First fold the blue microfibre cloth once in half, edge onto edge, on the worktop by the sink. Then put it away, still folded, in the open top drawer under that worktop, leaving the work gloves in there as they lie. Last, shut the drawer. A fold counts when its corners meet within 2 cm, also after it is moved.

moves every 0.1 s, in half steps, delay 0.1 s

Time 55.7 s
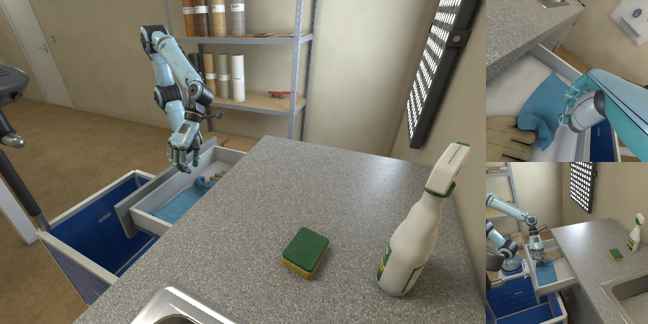C532 R447613435500600500448500414025t518535648i525577649m505577649r485577645l467579630e403520550

R462448488500508500500
R477468493
hold
R496494499
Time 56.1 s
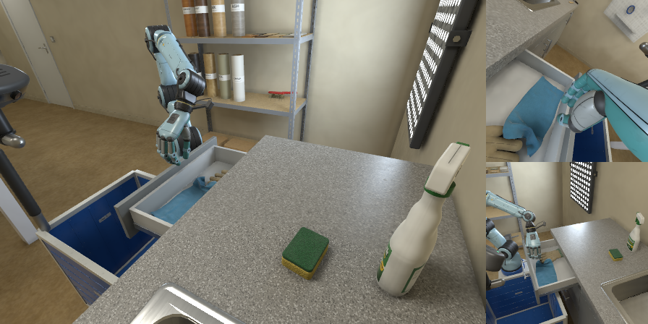C532 R441605433501600500445501416025t518535648i525577649m505577649r485577645l467579630e405520553

hold
hold
R505506504499494502500t500498500i500502500m500502500r500503500l500503500
R509514508499488502500t500494500i500506500m500506500r500506500l500506500
R516526512499478502500t500491500i500509500m500509500r500509500l500509500
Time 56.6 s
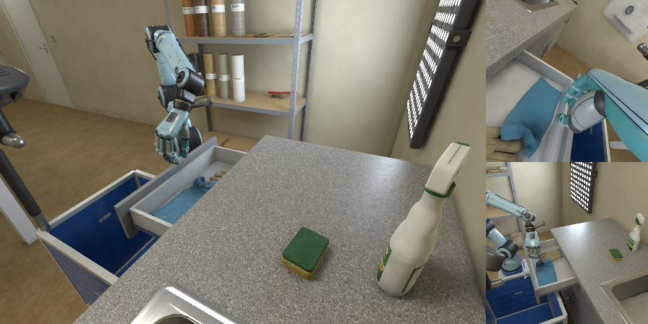C532 R441605433500600500446500416027t518534648i525578649m505578649r485578645l467581630e405520554

R521536516500468500500t500489500i500511500m500511500r500511500l500511500
R525544520500460500500i500507500
R530550524500454500500r500504500l500504500
R531554525498452499500
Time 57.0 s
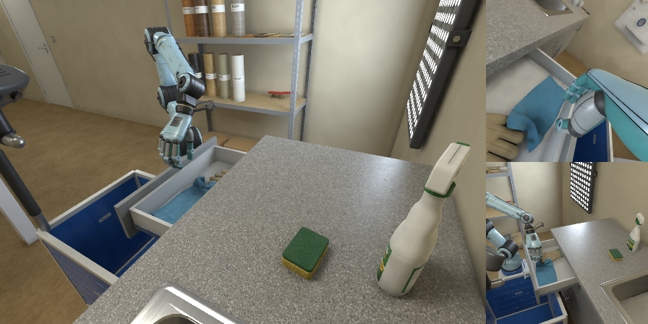C532 R444610435499600500460500408049t518523648i525589649m505590649r485590645l467592630e403522556

R534554525498450499500e489528530
R531554522498450499500e496532531
R527552521498454499500e503534530
R522556517501462498500e507526517
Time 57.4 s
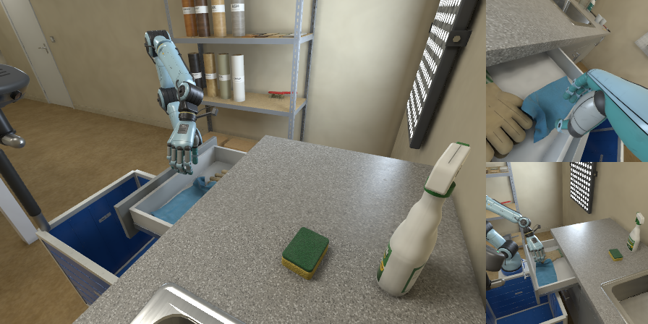C532 R449619439499600499486499401050t518522648i525589649m505590649r485590645l467593630e401525560

R519562514501474498500e506524505
R515572510e505524491
R508578507
R505574504498498499500
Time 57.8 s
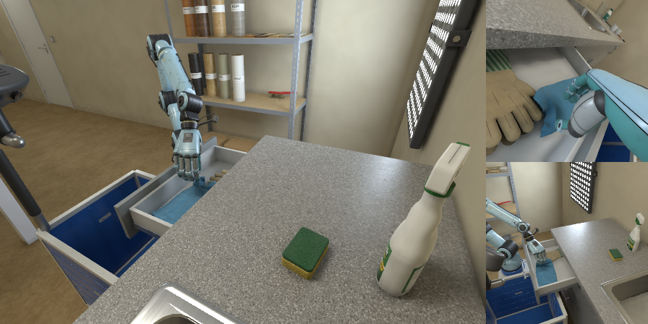C532 R452628441500600500500500400050t518522648i525589649m505590649r485590645l467593630e401529561

R502564501
R500554500
R500546500
R500542500
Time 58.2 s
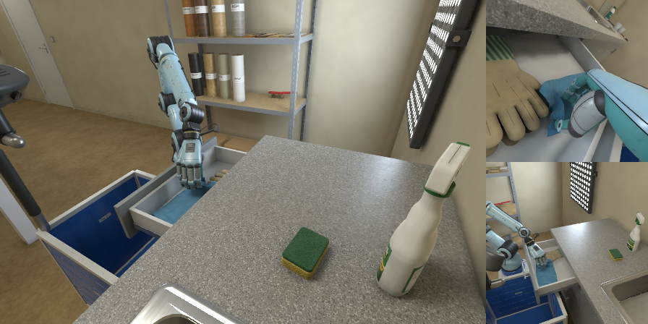C532 R452638441500600500500500400050t518522648i525589649m505590649r485590645l467593630e403531558

R500538500
R500528500
hold
hold
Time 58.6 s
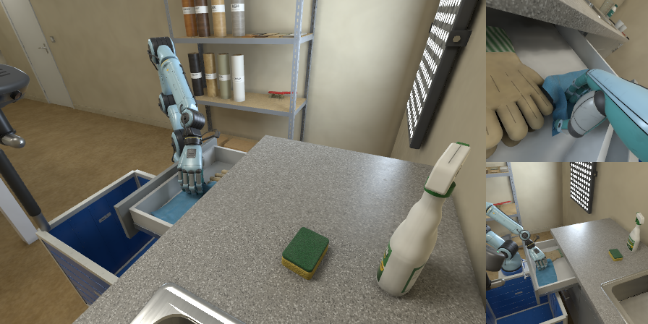C532 R452643441500600499500499400051t517521648i525589649m505590649r485590645l467593630e404532555

hold
R499506502
Ri500501500
Rt501499501i500503500m500501501r500502500l500502500
R499506504497500500500t502494501i500507500m500505501r500505500l500505500
R499506507t502490501i500511500m500508501r500509500l501506500
R499508510496500502500t502484500i500513500m500513500r500510500l501507500
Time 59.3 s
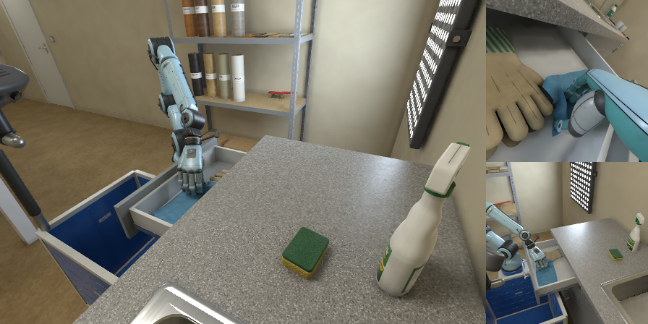C532 R452643441500600499500499400055t517521648i525594649m505593649r485593645l467596630e404532555

R498508511t502480499i500510500m500516499r500511500l500511499
R498508511497500500500t502477498i500509500m500518498r500511500l500511498
R498508511t501477498i500509500m500511500r500511500l500511497
R498506511t501481498i500508500r500509500
